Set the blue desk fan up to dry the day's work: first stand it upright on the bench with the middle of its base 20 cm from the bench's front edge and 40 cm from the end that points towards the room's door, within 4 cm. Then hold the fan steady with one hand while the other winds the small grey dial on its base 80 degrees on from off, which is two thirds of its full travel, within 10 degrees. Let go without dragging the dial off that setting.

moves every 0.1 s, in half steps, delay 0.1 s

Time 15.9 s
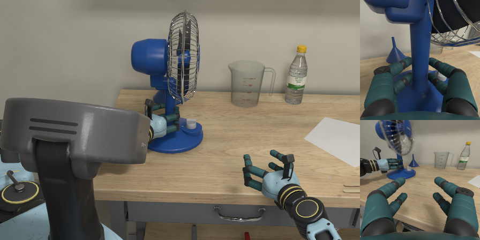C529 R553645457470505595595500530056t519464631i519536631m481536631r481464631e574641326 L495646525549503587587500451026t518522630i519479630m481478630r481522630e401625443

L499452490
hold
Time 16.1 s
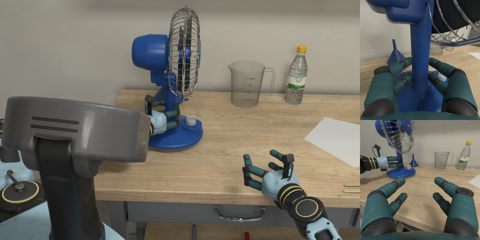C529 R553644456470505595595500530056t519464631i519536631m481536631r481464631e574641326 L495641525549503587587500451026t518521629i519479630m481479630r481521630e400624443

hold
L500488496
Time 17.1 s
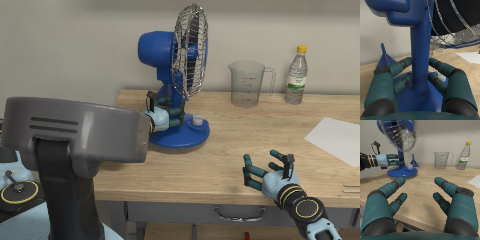C529 R553644456470505595595500530056t519464631i519536631m481536631r481464631e574641326 L503640521565502576576500435026t518521629i519479630m481479630r481521630e400624443

L551486465501546498500
L550486467501544498500
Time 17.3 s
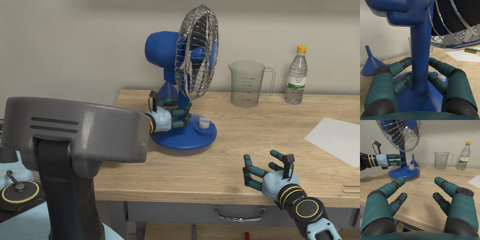C529 R553644456470505595595500530056t519464631i519536631m481536631r481464631e574641326 L508640518575502566566500425026t518521629i519479630m481479630r481521630e401625443

L543488470500538500500e523516511
L533490475500530500500
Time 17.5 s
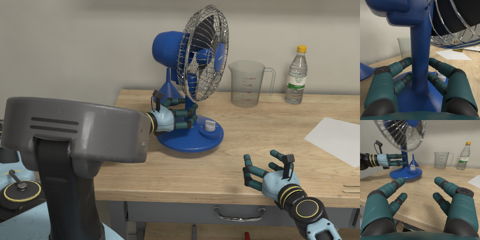C529 R553644456470505595595500530056t519464631i519536631m481536631r481464631e574641326 L513639515584501555555500416026t518521629i519479630m481479630r481521630e402626444

L527490481500524500500
L528490480501524498500
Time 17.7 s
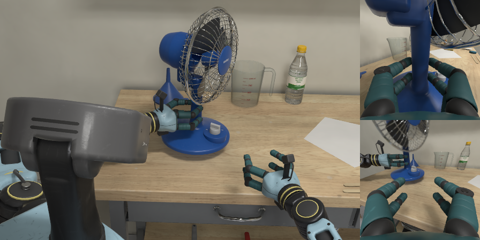C529 R553644456470505595595500530056t519464631i519536631m481536631r481464631e574641326 L515639513588502547547500412026t518521629i519479630m481479630r481521630e403626444

L539488474501532498500
R498496496 L548488466500540500500
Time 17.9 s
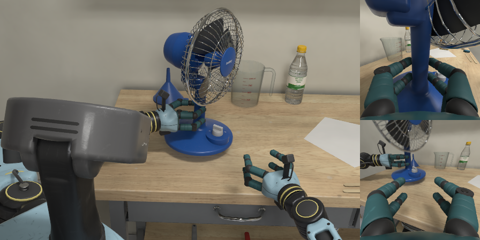C529 R553644456470505595595500530056t519464631i519536631m481536631r481464631e574641326 L519640512592501539539500408026t518521629i519479630m481479630r481521630e406624446

R495500509 L554490464500546500500
R489504526 L554490464500548500500
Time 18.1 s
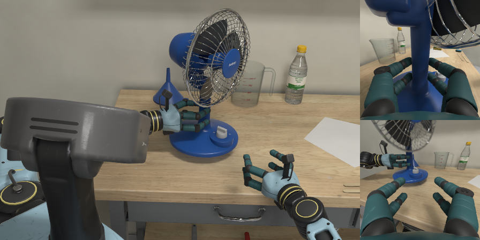C529 R553644457470505595595500530056t519464631i519536631m481536631r481464631e573641327 L523639509596501529529500404026t518521629i519479630m481479630r481522630e411621448

R482510543 L554490467500546500500
R479512552 L553490469500546500500
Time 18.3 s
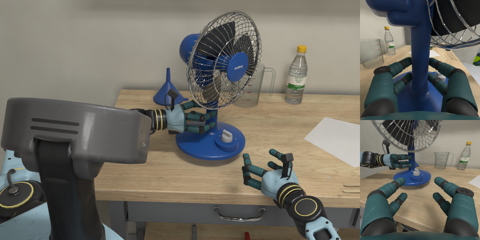C529 R552645460470505595595500530056t519464631i519536631m481536631r481464631e571643331 L528640506599501514514500401026t518521629i519479630m481479630r481521630e417619449

R480512551502502501500 L553498469500542500500
R481512544 L550510469500538500500
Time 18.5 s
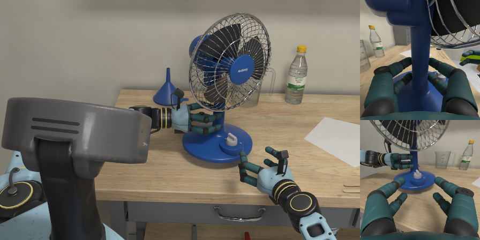C529 R550647465470505595595500530056t519464631i519536631m481536631r481464631e567644336 L532640504600502500500500400026t518521629i519479630m481479630r481521630e426619451

R483508537 L536520475501528498500
R486506529 L522526483501518498500
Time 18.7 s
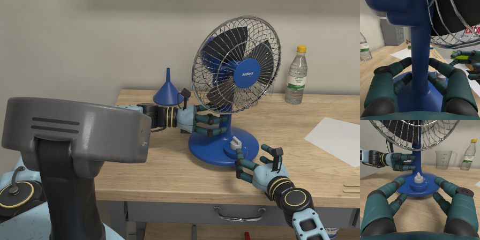C529 R549648469470504595595500530056t519464631i519536631m481536631r481464631e563646340 L537642501599502489489499401026t518521629i519479630m481479630r481522630e433621451

R491502516 L507522488
L501516491
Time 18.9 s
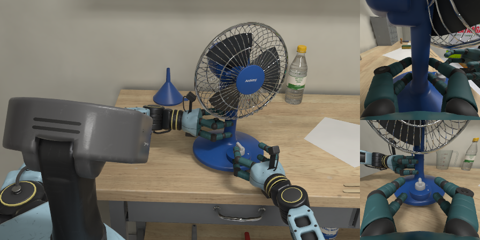C529 R548649473470504595596500530056t519464631i519536631m481536631r481464631e560646343 L539645500599502483483500401026t518521629i519479630m481479630r481521630e437623451

hold
hold
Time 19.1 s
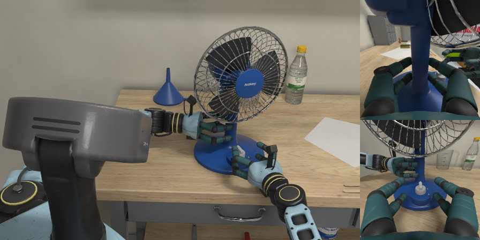C529 R548649473471504595596500529056t519464631i519536631m481536631r481464631e560646343 L539646500599501483483500401026t518521629i519479630m481478630r481521630e438623451

L500502493
R498496496
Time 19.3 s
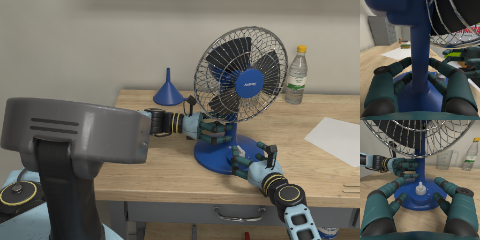C529 R548649473471504596596500529056t519464631i519536631m481536631r481464631e560646343 L539646500599501483483500401026t518521629i519479630m481479630r481521630e438624451

hold
hold
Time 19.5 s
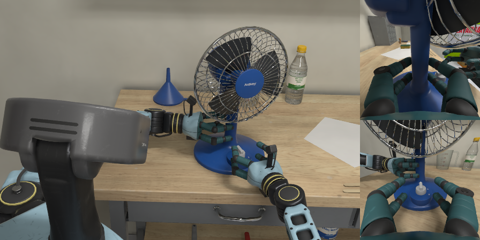C529 R548649473471504596596500529056t519464631i519536631m481536631r481464631e560646343 L539646500599501483483500401026t518521629i519479630m481479630r481521630e438624451

hold
R501496494
hold
R500496493
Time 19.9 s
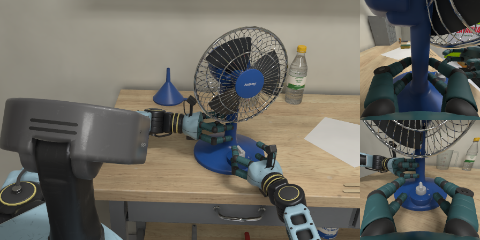C529 R548649473471504596596500529056t519464631i519536631m481536631r481464631e560646343 L539646500599501483483500401026t518521629i519479630m481479630r481521630e438624451

hold
hold
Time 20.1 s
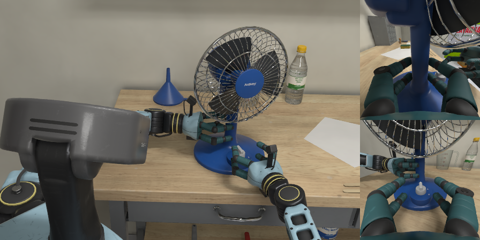C529 R548649473471504596596500529056t519464631i519536631m481536631r481464631e560646343 L539646500599501483483500401026t518521629i519479630m481479630r481521630e438624451

hold
R497502505
R494506518
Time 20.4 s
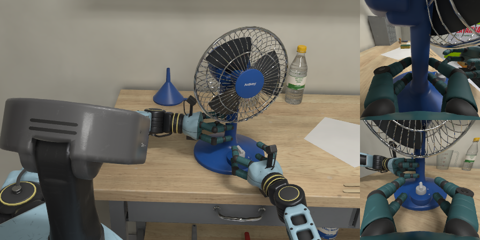C529 R548649473471504596596500529056t519464631i519536631m481536631r481464631e560646343 L539646500599501483483500401026t518521629i519479630m481479630r481521630e438624451

R491510527
R491510532500502500500
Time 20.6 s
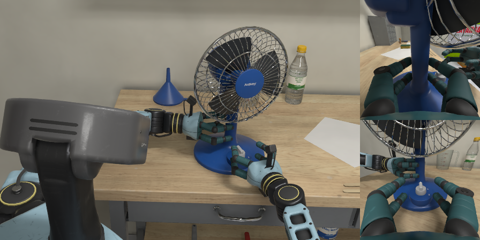C529 R547650476470504595596500530056t519464631i519536631m481536631r481464631e556647346 L539646500599501483483500401026t518521629i519479630m481479630r481521630e438624451

R491508532
R490506529
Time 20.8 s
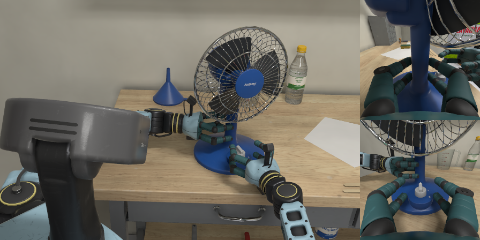C529 R547651478471504596596500529056t519464631i519536631m481536631r481464631e552646350 L539646500599501483483500401026t518521629i519479630m481479630r481521630e438624451

R490502524
R490500517
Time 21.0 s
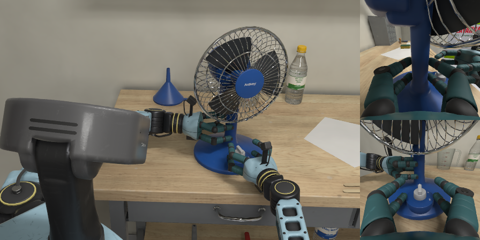C529 R546652481471504596596500529056t519464631i519536631m481536631r481464631e547644354 L539646500599501483483500401026t518521629i519479630m481479630r481521630e438624451

R493498508
R496498500498502499500
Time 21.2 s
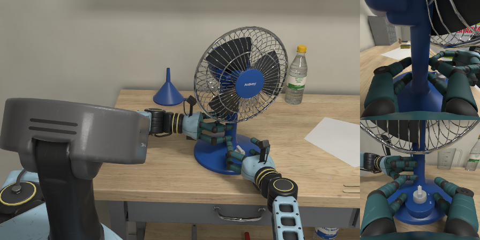C529 R545652484471504596596500529056t519464631i519536631m481536631r481464631e544643356 L539646500599501483483500401026t518521629i519479630m481479630r481521630e438624451

hold
Rt500506500i500494500m500494500r500506500
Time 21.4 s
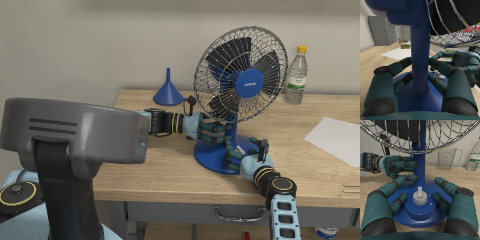C529 R545652484471504596596500529056t519464631i519536631m481536631r481464631e544642356 L539646500599501483483500401026t518521629i519479630m481479630r481521630e438624451

Rt500512500i500488500m500488500r500512500
Rt500512500i500488500m500488500r500512500
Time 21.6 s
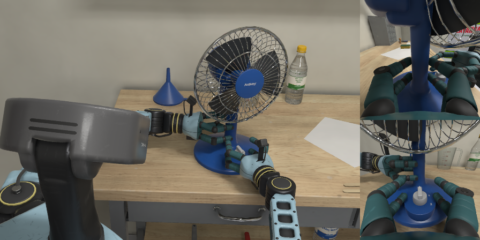C529 R545652484472505596596500528050t519467631i519533631m481533631r481467631e544642356 L539646500599501483483500401026t518521629i519479630m481479630r481521630e438624451

Rt500512500i500488500m500488500r500512500
Rt500503499i500495499m500495499r500505499
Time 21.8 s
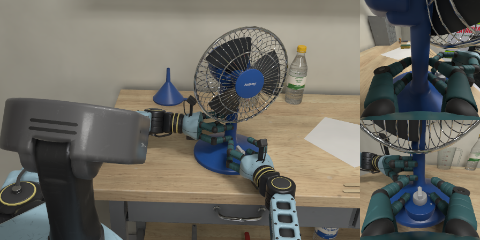C529 R545652484472505596596500528031t519477631i519524631m481524631r481476631e544642356 L539646500599501483483500401026t518521629i519479630m481479630r481521630e438624451

Rt500512496i500481494m500481494r500519494
Rt500503500i500495499m500495499r500505499
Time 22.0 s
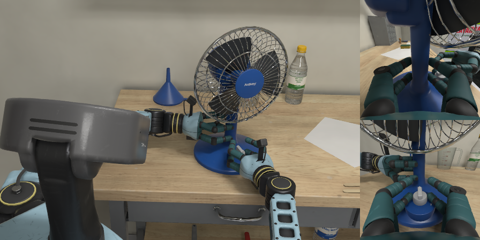C529 R545652484472505596596500528022t519480630i519519630m481521631r481479631e544642356 L539646500599501483483500401026t518521629i519479630m481479630r481521630e438624451

Rt500512497i500482494m500480493r500521493
Rt500518492i500474486m500466482r500534482
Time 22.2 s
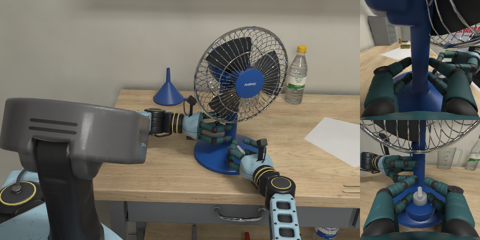C529 R545652484472505596596500528013t519484629i519513628m481521631r481479631e544642356 L539646500599501483483500401026t518521629i519479630m481479630r481521630e438624451

Rt500521488i500470480m500460476r500540476
R500496493501502498500t500511494i500484490m500465481r500535481
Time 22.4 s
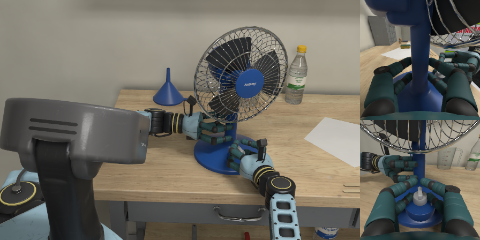C529 R545652484472505596596500528000t519492626i519502624m481520630r481480630e544642356 L539646500599501483483500401026t518521629i519479630m481479630r481521630e438624451

R500496493501512498500t500490505i500516507m500497501r500503501
R498494492500526500500t500489505m500496501r500504501
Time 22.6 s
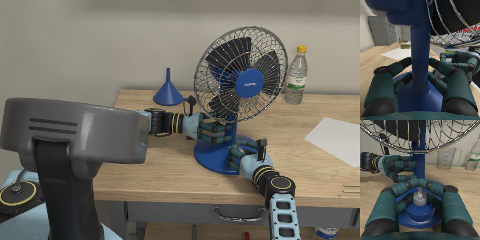C529 R545652484472505596596500528000t519492626i519503624m481520630r481480631e544643355 L539646500599501483483500401026t518521629i519479630m481479630r481521630e438624451

R495494492502536501500
R491492492502542501500m500495500r500507499e536472491
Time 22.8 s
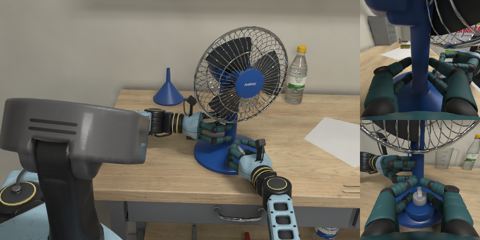C529 R545652484484505599599500516016t519483631i519515630m481520632r481478632e548644353 L539646500599501483483500401026t518521629i519479630m481479630r481521630e438624451

R488494493503542499500m500494499r500508498e521446503
R492498490500544500500i500501500r500508498e505440515
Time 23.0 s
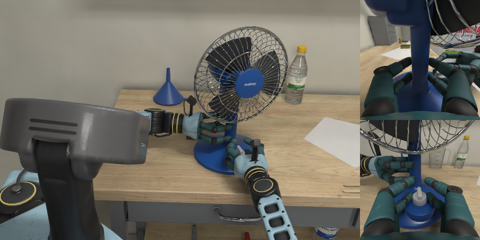C529 R545651484493504600600500507020t519482631i519518631m481521633r481479632e551640352 L539646500599501483483500401026t518521629i519479630m481479630r481521630e438624451

R495500492500546500500t500501500m500491498r500508498e480454526
R494500494500546500500i500499500m500490497r500508498e463480527
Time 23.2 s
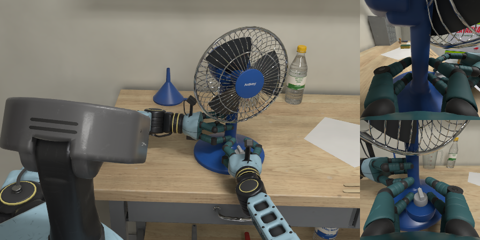C529 R544651484506504600600500494020t519481631i519518631m481522633r481480632e551636354 L539646500599501483483500401026t518521629i519479630m481479630r481521630e438624451

R494498494500546500500m500489497e449510528
R494498494500542500500m500489496r500509497e441528526
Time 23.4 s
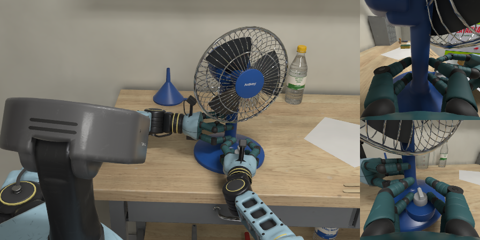C529 R544651484520503598598500480019t519482631i519518631m481521633r481480632e547635356 L539646500599501483483500401026t518521629i519479630m481479630r481521630e438624451

R494500494497538501500m500489496r500510497e436532523
R494500494497532501500m500488495r500511496e436524523
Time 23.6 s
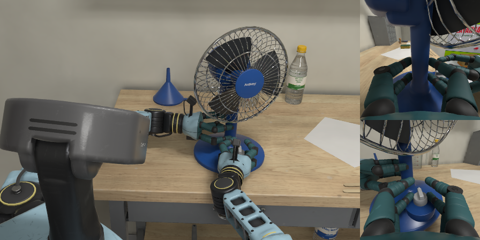C529 R544651484535503594594500465019t519483631i519517631m481521632r481479632e542638358 L539646500599501483483500401026t518521629i519479630m481479630r481521630e438624451

R495500492499522502500m500488495e452516514
Rm500487495r500512496
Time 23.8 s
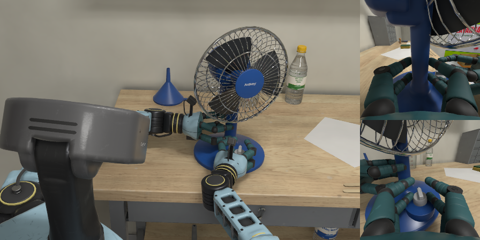C529 R544651484542504591591500458018t519483631i519517631m481521632r481479632e538640359 L539646500599501483483500401026t518521629i519479630m481479630r481521630e438624451

Rr500513495
Rm500486495
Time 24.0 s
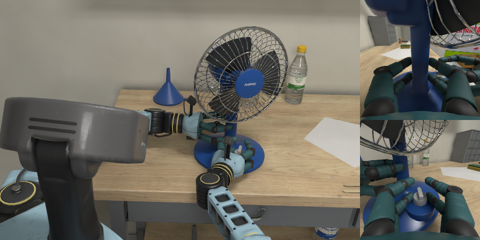C529 R544652484544504590590500456018t519483631i519517631m481520632r481479632e537640359 L539646500599501483483500401026t518521629i519479630m481479630r481521630e438624451

Rr500514495
Ri500499500m500491497r500510497
Rt500506498i500490497m500487495r500515495
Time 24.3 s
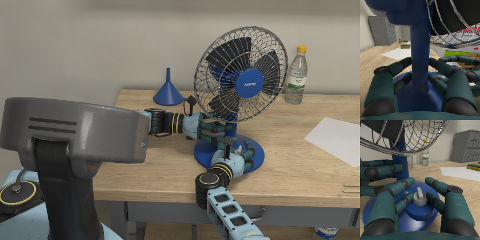C529 R544652484544504590590500456018t519483631i519517631m481520632r481479632e537640359 L539646500599501483483500401026t518521629i519479630m481479630r481521630e438624451

Rt500514495i500479491m500476490r500525489
Rt500520490i500471483m500466482r500536481
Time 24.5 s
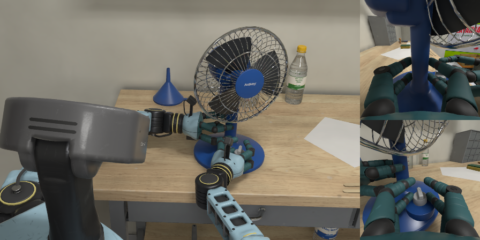C529 R544652484544504590590500456000t519492628i519505627m481520632r481480632e537640359 L539646500599501483483500401026t518521629i519479630m481479630r481521630e438624451

Rt500515492i500477486
Rt500503498i500492495m500476489r500526488
